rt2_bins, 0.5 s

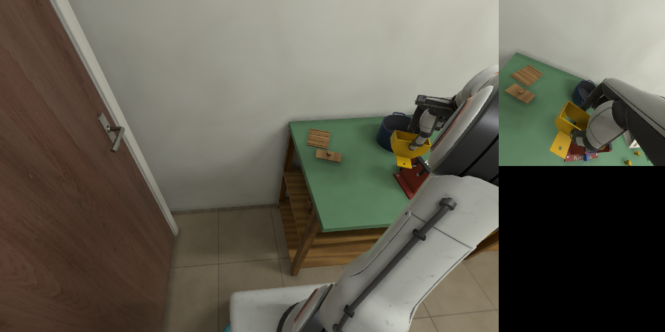R 562 -447 244, 1 0 -100, 92 -40 1, 27, tips 22 34 177, 22 101 178, 9 64 89, -14 61 79, -31 59 72. Base. Head -5 48. Camera 20 148 767, 67 -6 -74, -9 -100 0

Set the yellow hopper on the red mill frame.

0 123 92 146 128 126 59 232 128 128 128 128 128 128 128 128 128 128 128 128 128 128 128 128 128 128 128 128
